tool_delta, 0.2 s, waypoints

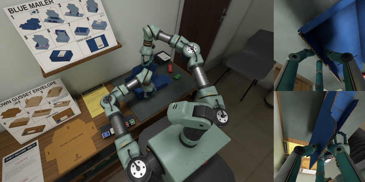R 14 625 763, -17 97 -17, 39 -10 -92, 0, tips 0 -7 146, 7 4 145, -2 6 145. L 42 808 636, 11 98 15, -53 -7 85, 27, tips 0 21 147, 18 -10 147, -20 -11 146. Base. Camera 862, -5 77 64, 100 6 0

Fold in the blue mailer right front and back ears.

R500500504498500500540t501525484i467481467m533475458 L501503500500500501485t500492500i494504499m506504500 B500500499
